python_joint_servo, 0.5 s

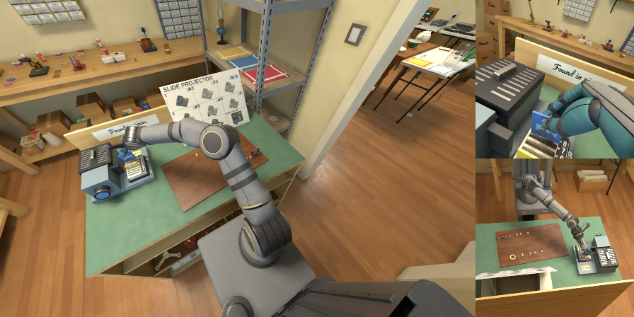R joints 4 53 51 73 -70 28 80, 624 318 117, 7 49 -87, 100 -5 6, 0, tips 13 34 105, 20 45 106, 6 46 106. Torso joints 534. Base. Camera 5 121 639, 53 -31 -79, -51 -86 0
arm.servo_j([0.073, 0.920, 0.891, 1.274, -1.221, 0.493, 1.389])
arm.gripper.move(0.000)
arm.move_thumb(0.013, 0.034, 0.105)
arm.move_index(0.020, 0.045, 0.106)
arm.move_middle(0.006, 0.046, 0.106)
torso.move(0.534)
base.move(0.000, 0.000, 0.000)

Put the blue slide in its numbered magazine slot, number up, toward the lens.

arm.servo_j([0.076, 0.915, 0.889, 1.282, -1.222, 0.490, 1.393])
arm.move_thumb(0.014, 0.040, 0.102)
arm.move_index(0.019, 0.042, 0.104)
arm.move_middle(0.005, 0.042, 0.104)
